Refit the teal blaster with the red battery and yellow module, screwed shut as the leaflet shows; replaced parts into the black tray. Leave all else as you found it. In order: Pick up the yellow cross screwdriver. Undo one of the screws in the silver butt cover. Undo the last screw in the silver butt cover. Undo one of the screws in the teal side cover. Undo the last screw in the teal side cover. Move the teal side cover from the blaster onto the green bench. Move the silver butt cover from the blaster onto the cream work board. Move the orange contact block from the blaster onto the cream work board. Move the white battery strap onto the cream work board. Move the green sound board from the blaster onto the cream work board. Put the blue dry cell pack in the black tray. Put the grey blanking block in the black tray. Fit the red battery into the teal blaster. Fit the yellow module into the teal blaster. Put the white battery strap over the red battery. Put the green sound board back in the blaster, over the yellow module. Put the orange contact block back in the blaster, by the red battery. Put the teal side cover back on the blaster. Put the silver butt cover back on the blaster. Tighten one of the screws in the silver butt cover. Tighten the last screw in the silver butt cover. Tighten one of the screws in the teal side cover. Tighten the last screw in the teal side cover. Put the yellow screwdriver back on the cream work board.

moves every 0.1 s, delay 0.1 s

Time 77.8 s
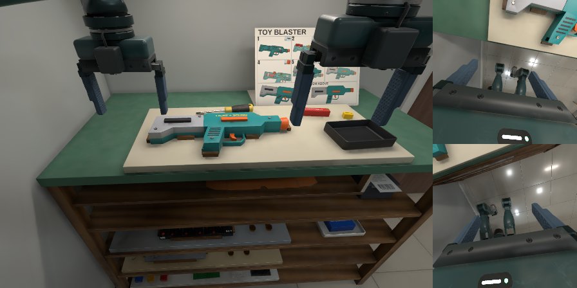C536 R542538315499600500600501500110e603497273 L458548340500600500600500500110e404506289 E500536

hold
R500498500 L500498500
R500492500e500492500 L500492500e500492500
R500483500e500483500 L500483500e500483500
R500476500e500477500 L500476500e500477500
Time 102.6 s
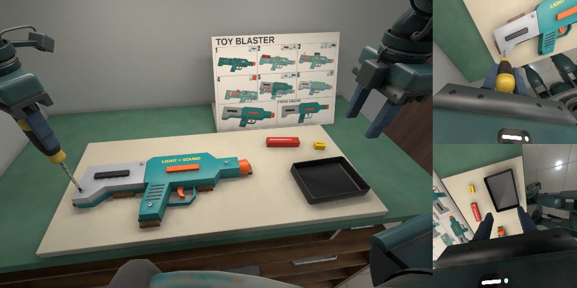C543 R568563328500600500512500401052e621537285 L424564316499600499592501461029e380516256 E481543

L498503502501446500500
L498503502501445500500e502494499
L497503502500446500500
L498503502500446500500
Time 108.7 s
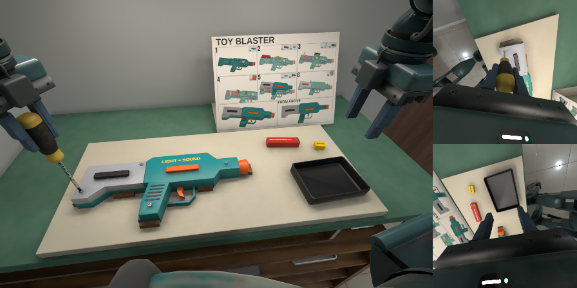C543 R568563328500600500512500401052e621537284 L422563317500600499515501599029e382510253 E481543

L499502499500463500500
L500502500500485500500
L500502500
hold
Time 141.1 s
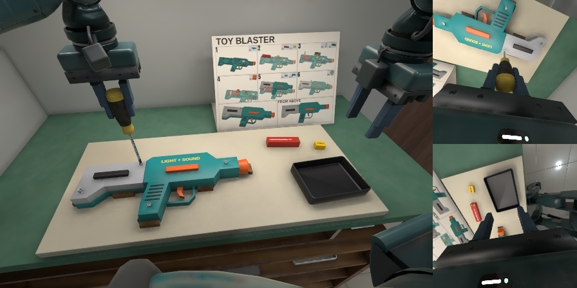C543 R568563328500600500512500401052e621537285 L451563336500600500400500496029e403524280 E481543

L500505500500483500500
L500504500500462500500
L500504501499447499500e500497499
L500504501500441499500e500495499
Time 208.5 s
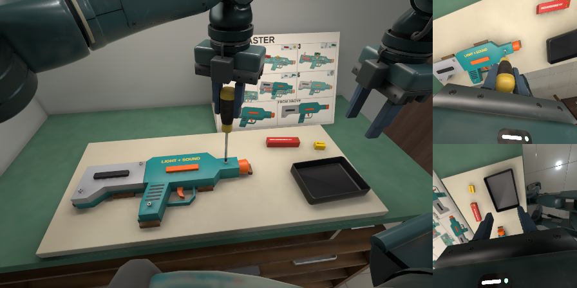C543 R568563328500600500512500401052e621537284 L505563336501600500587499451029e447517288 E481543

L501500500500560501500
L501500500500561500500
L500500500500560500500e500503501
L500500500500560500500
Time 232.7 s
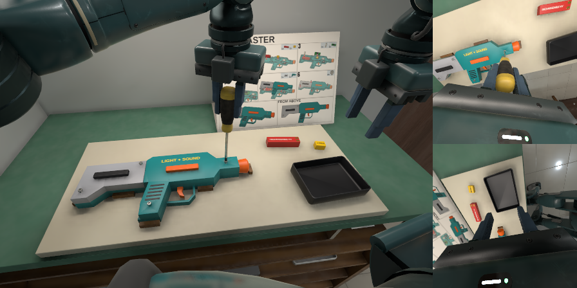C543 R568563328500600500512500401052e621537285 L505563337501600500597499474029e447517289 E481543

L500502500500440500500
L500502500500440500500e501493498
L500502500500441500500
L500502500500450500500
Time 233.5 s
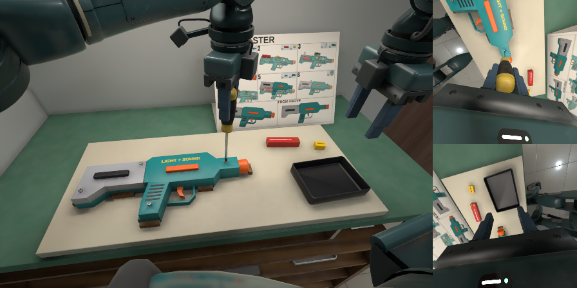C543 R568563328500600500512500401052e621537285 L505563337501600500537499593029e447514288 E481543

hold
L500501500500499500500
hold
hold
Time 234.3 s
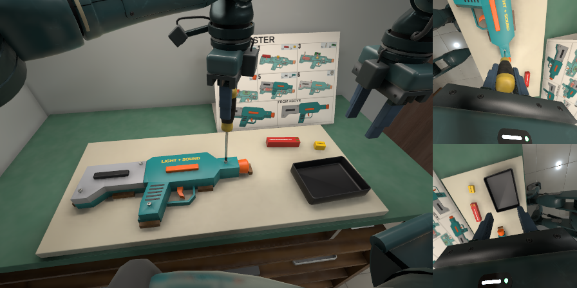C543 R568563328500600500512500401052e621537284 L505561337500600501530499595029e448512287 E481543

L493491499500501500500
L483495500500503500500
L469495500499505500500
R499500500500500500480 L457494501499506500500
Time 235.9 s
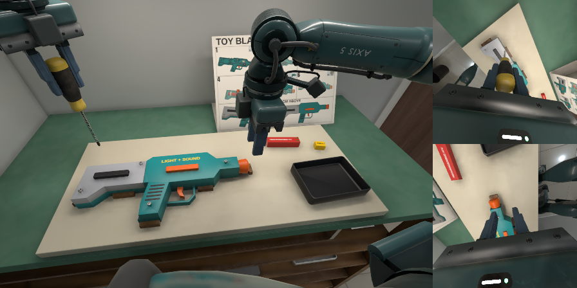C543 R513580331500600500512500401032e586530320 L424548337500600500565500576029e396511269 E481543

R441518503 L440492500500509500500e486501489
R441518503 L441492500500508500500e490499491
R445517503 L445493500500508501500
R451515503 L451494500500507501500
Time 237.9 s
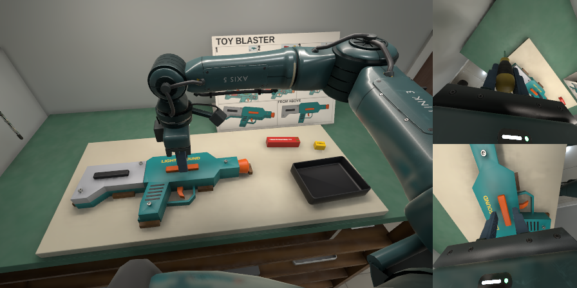C543 R479595333500600500512500401032e553537329 L388544338500600500578500563029e391512266 E481543

R499508500
R499508500
R500506500
hold
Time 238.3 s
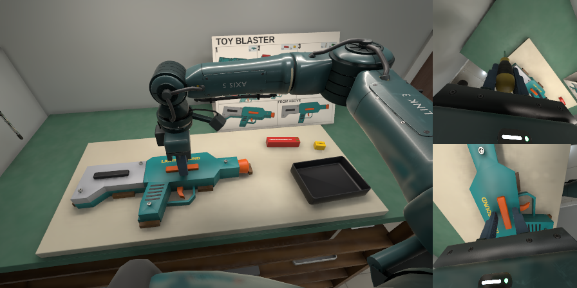C543 R478598333500600499512499401032e553538329 L388544338500600500578500563029e391512266 E481543

hold
R500500500500500500468
hold
hold
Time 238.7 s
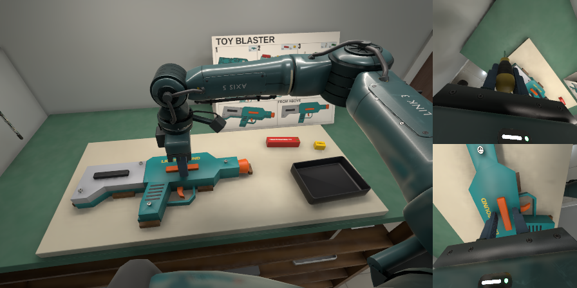C543 R478599333500600500512500401028e553538329 L388544338500600500578500563029e391512266 E481543

hold
hold
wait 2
R500498499
R500496499
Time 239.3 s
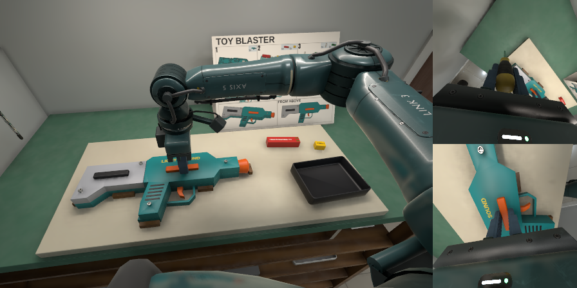C543 R478599333500600499512499401015e553538329 L388544338500600500578500563029e391512266 E481543

R500492500
R500489500
R500489501
R500492501
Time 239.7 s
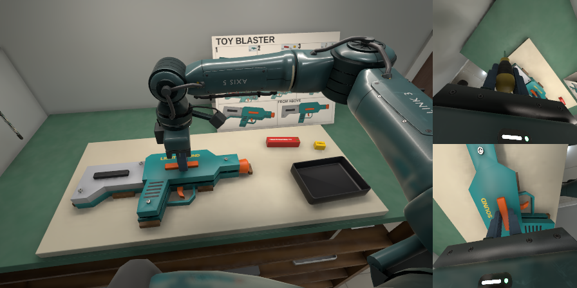C543 R478595333500600500512500401015e553536329 L388544338500600500578500563029e391512266 E481543

R500495500
hold
hold
hold
R500495500
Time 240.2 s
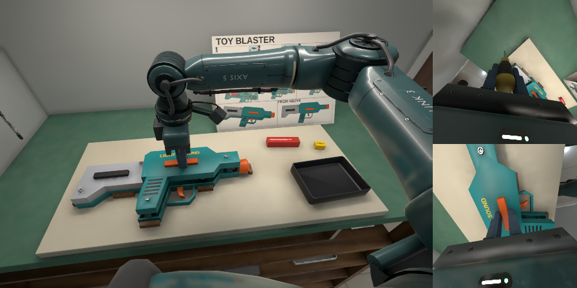C543 R478594333500600500512500401015e553536329 L388544338500600500578500563029e391512266 E481543

R500489500
R500486500
R502487501
R508486502501499500500
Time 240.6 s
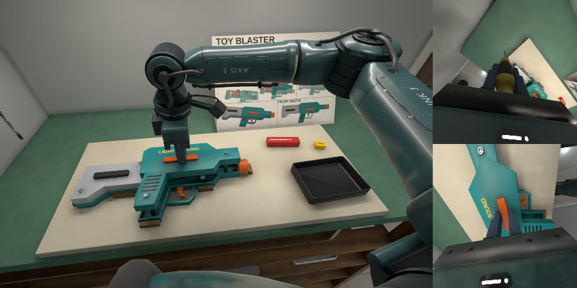C543 R479589333500600500512500401015e553534329 L388544338500600500578500563029e391512266 E481543

R517485503501497500500
R533487506500494500500
R547490509500492500500
R558493511500490500500
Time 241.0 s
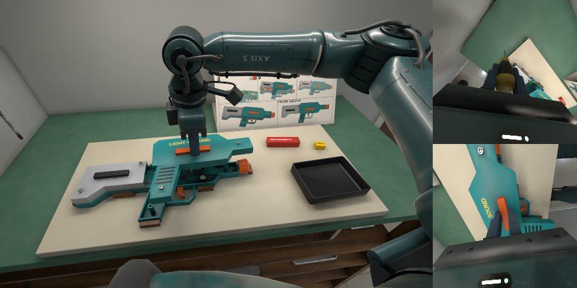C543 R492584335500600501519501402015e566532327 L388544338500600500578500563029e391512266 E481543

R562495511500489500500
R564497512499489499500e556503478
R564499512499488499500e552502474
R564500512500488499500e550503470
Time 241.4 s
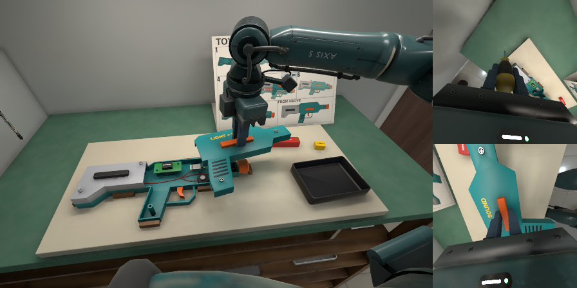C543 R518582340499600500536500407015e590533318 L388544338500600500578500563029e391512266 E481543

R564500512500489499500
R564500512500489499500
R564500513500489500500
R564500512500488500500
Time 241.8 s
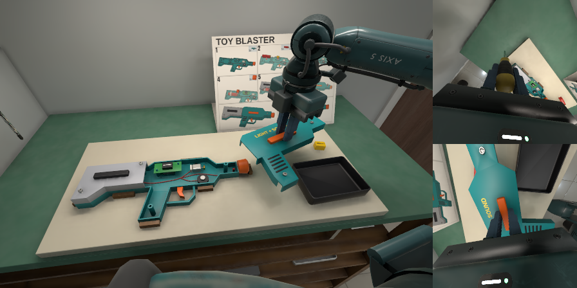C543 R542582344500600500549500413015e604535308 L388544338500600500578500563029e391512266 E481543

R565501512500488499500
R564501512500489499500
R564501513500489499500
R564501512500488499500
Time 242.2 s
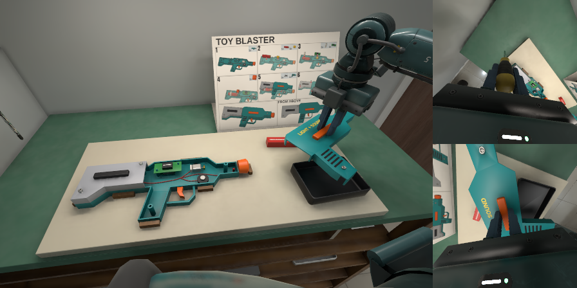C543 R573583350499600500564500423015e617539291 L388544338500600500578500563029e391512266 E481543

R565502512500488499500
R564503512500488500500
R564504513500488500500
R559506512501489499500
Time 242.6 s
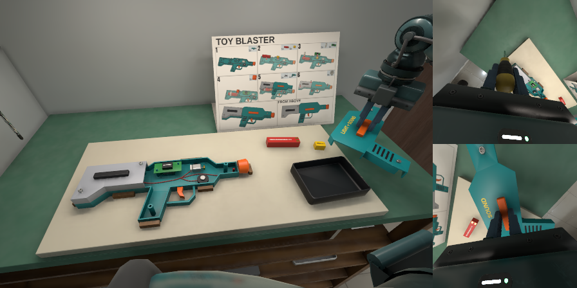C543 R597584354499600500575500434015e621540285 L388544338500600500578500563029e391512266 E481543

R553509510501491499500
R539512508500493499500
R524514506500495499500
R511513503
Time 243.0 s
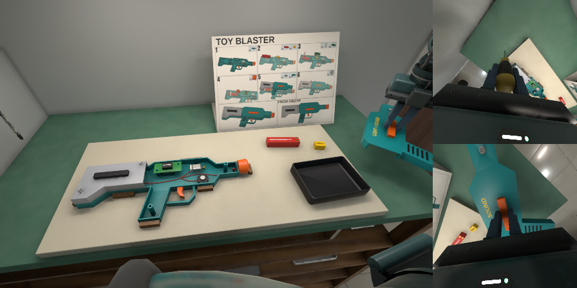C543 R617589358500600500583500444015e621540284 L388544338500600500578500563029e391512266 E481543

R503513501
R499522500
R499532500
R500531500
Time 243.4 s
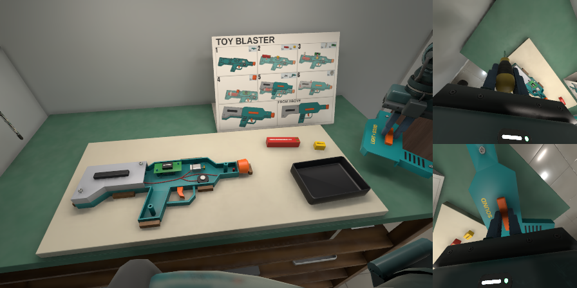C543 R618598358500600500583500445015e621541284 L388544338500600500578500563029e391512266 E481543

R500524500
R499516500
R499512500
R499510500
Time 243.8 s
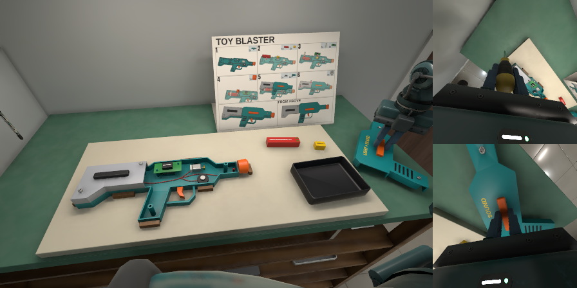C543 R618607358500600500583500444015e621542284 L388544338500600500578500563029e391512266 E481543

R500509500
R500507500
R500505500
R500503500
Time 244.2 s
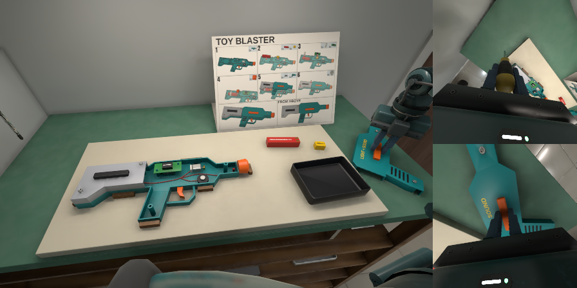C543 R618609359500600500583500445015e621542285 L388544338500600500578500563029e391512266 E481543

hold
hold
R501502499
R501501499500500500515
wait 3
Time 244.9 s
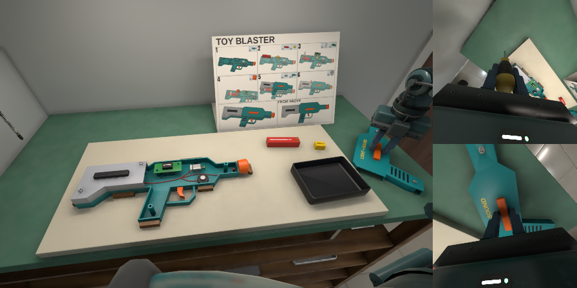C543 R618610358500600500583500445030e621542285 L388544338500600500578500563029e391512266 E481543

R500499500
R500496500
R500492500
R500487500
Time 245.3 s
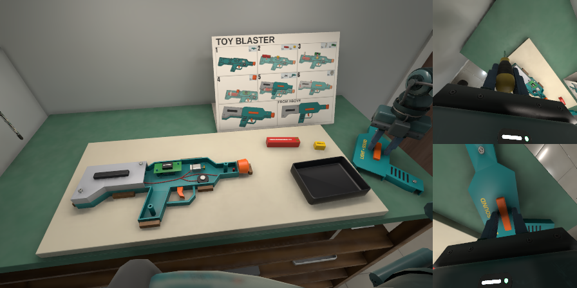C543 R618609358500600500583500445030e621542284 L388544338500600500578500563029e391512266 E481543

R500482500
R500473500
R499466500500500500503
R492472499500501500500
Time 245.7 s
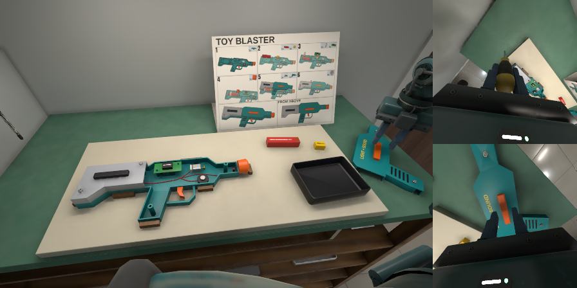C543 R618601358500600500583500445030e621541283 L388544338500600500578500563029e391512266 E481543

R482482497500502500500
R467489495500505500500
R453491492500507500500
R442494490500508500500
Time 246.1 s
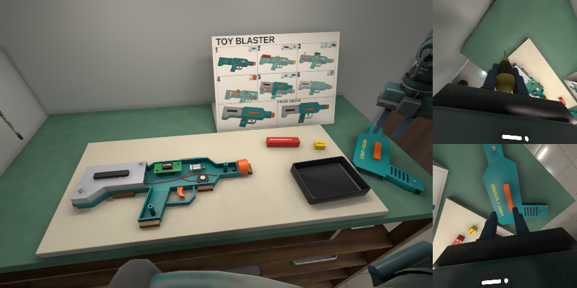C543 R608592357500600501580500440033e621540283 L388544338500600500578500563029e391512266 E481543

R437495489500508501500
R435496489499509501500
R435497489499509501500
R435498489500509501500
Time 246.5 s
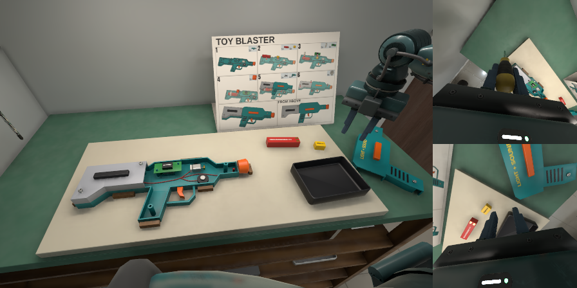C543 R582590352500600500572500431033e618541289 L388544338500600500578500563029e391512266 E481543

R435498489500509501500e484499528
R435498489500509500500e479497531 Le500499499
R435498489500509500500e474497534
R435499489500509501500
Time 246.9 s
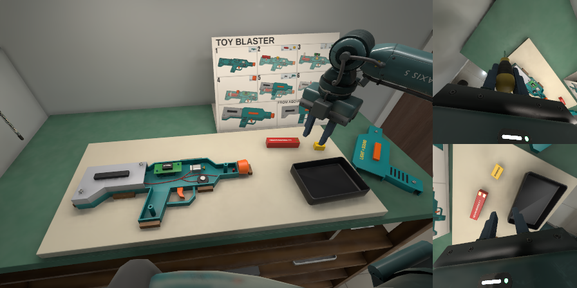C543 R558589348500600501564500423033e613541298 L388544338500600500578500563029e391512266 E481543

R435499489500509501500
R434499489500509501500
R434499489500509501500
R435499489500509501500e451497532
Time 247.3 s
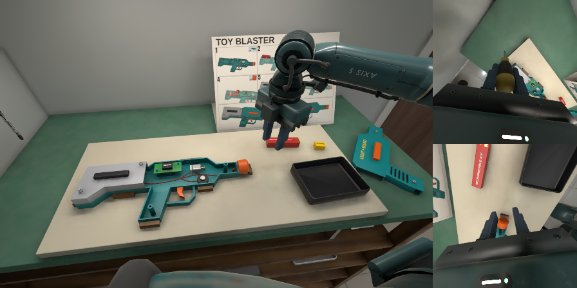C543 R526588343500600501552500415033e593541317 L388544338500600500578500563029e391512266 E481543

R437499489500509500500e447496526
R436499489500509500500e444498524
R436499489500509501500e443499518
R435499489500509501500e440498514
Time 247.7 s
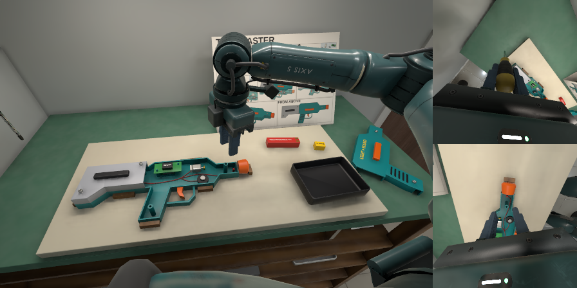C543 R499588339501600500540500409033e569540327 L388544338500600500578500563029e391512266 E481543

R435500489500509501500e438499509
R434500489500508501500e437497504 Le499497499
R436502489500508501500
R435502490501509501500
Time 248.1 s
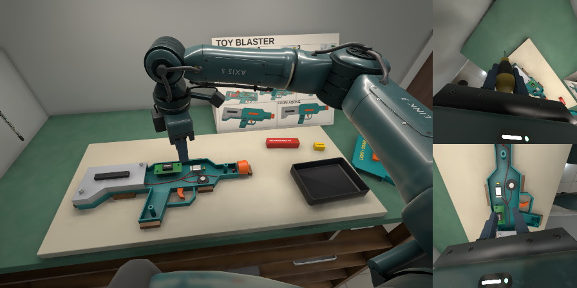C543 R471589334500600500529500404033e542539329 L388545338500600500578500563029e391512266 E481543

R436503490501509500500
R439504490501508500500
R446506492500507501500
R461508495500505501500
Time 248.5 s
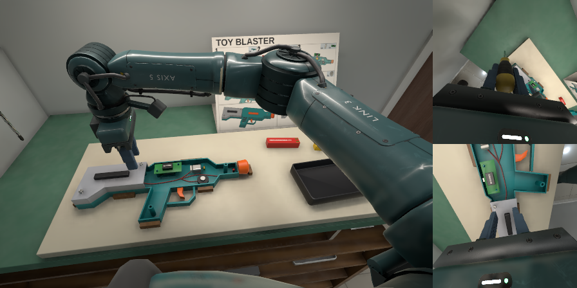C543 R445590330501600500516500401033e516539322 L388545338500600500578500563029e391512266 E481543

R476509497501503501500
R489506499501502501500
R496503501
hold
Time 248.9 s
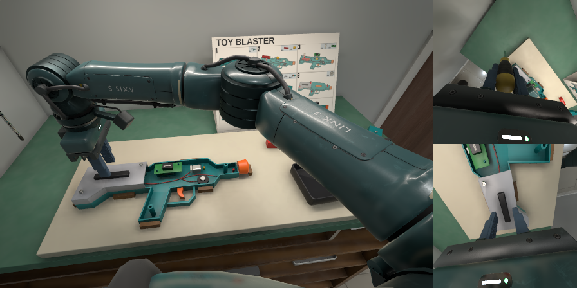C543 R436593328500600500512500401033e510540318 L388545338500600500578500563029e391512266 E481543

hold
hold
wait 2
R501504500
R501508499
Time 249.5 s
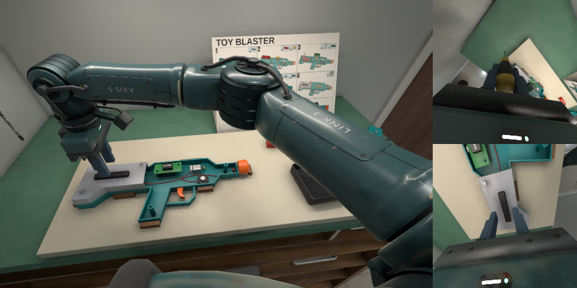C543 R436593329500600500512500401033e510541318 L388545338500600500578500563029e391512266 E481543

R501512499
R501514499
R500512500
R500508500
